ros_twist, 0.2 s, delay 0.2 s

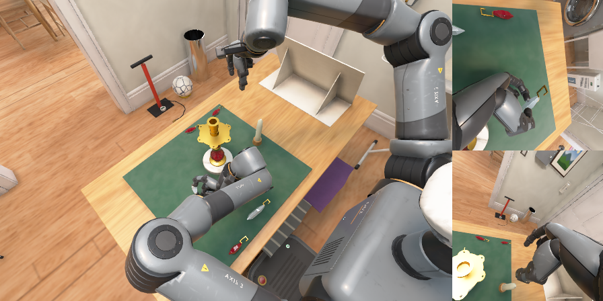R 573 -132 361, 0 0 -100, 86 -50 0, 33, tips 17 13 123, 27 80 125, 6 44 75, -13 40 67. L 521 136 101, 80 56 -19, 40 -27 88, 5, tips 17 -30 108, 25 -58 109, 6 -44 67, -13 -42 59. Camera 240 243 762, 39 -37 -84, -72 -70 -3

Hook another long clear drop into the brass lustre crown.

right_twist: {linear: {x: 0.000, y: 0.000, z: 0.000}, angular: {x: 0.00, y: 0.00, z: 0.00}}
right_gripper: {position: 0.033}
right_thumb: {thumb_x: 0.000, thumb_y: 0.000, thumb_z: 0.000}
right_index: {index_x: 0.000, index_y: 0.000, index_z: 0.000}
right_middle: {middle_x: 0.000, middle_y: 0.000, middle_z: 0.000}
right_ring: {ring_x: 0.000, ring_y: 0.000, ring_z: 0.000}
left_twist: {linear: {x: -0.002, y: -0.138, z: 0.062}, angular: {x: 0.82, y: 0.94, z: -0.83}}
left_gripper: {position: 0.000}
left_thumb: {thumb_x: 0.000, thumb_y: 0.000, thumb_z: 0.000}
left_index: {index_x: 0.000, index_y: 0.000, index_z: 0.000}
left_middle: {middle_x: 0.000, middle_y: 0.000, middle_z: -0.006}
left_ring: {ring_x: 0.000, ring_y: -0.002, ring_z: -0.005}
